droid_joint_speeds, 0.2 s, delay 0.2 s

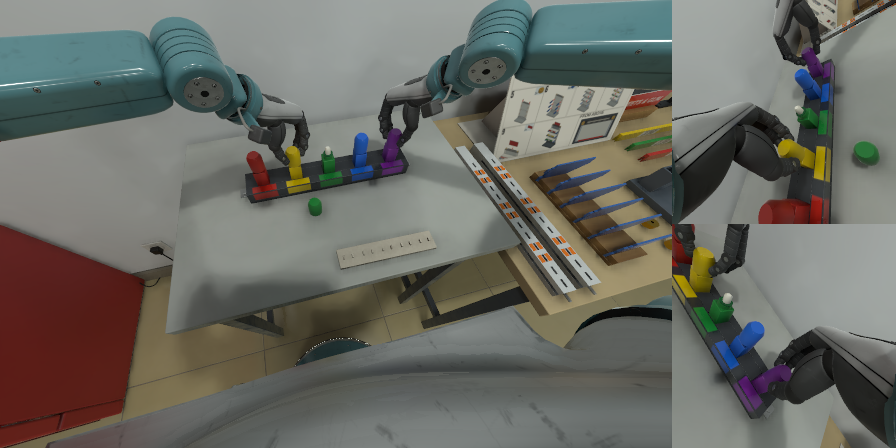R joints 123 61 -112 116 71 -52 43, 551 -242 93, -1 -1 -100, 94 34 -1, 21, tips 15 28 124, 24 64 125, 6 65 125. L joints 112 23 -99 98 77 -51 34, 553 -15 94, 0 1 -100, -66 75 1, 22, tips 15 -28 124, 25 -65 126, 6 -65 125. Torso joints 188. Base. Camera 186 -16 423, 48 -12 -87, -25 -97 0

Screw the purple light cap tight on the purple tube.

[0.01, -0.57, -0.04, -0.05, -0.11, -1.12, 1.87, 0.93, 0.000, 0.000, 0.000, 0.000, 0.000, 0.000, 0.000, 0.000, 0.000, -0.28, -0.30, 0.38, -0.94, 1.23, -0.73, -2.65, 0.93, 0.000, 0.000, 0.000, 0.000, 0.000, 0.000, 0.000, 0.000, 0.000, 0.003, 0.000, 0.000, 0.00]
